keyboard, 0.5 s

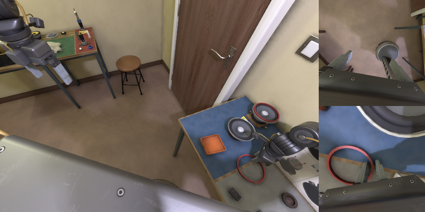R 502 712 184, 0 100 0, 65 0 76, 22. L -360 301 340, 0 100 0, 96 0 -27, 110. Camera 1509, 0 81 59, 100 0 0

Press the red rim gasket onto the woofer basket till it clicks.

R> f1 x22
